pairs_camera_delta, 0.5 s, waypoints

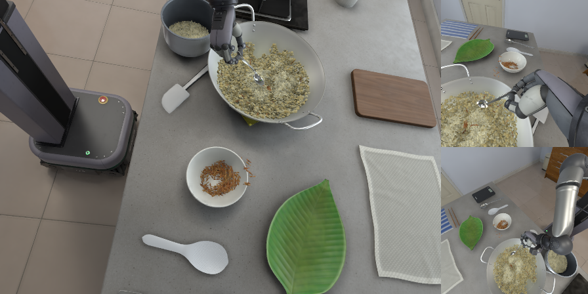R 43 -205 623, 45 45 77, -47 85 -22, 0, tips 16 32 91, 16 42 91, 5 37 53, -8 37 47. Camera 682, 15 -36 -92

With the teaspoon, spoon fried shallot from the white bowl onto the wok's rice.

position x=-49 y=+97 z=-69 rotation rx=-4.2 ry=+11.6 rz=+18.7 thumb thumb_x=+1 thumb_y=+15 thumb_z=-10 index index_x=+3 index_y=-14 index_z=-11 ring ring_x=+0 ring_y=+0 ring_z=+0
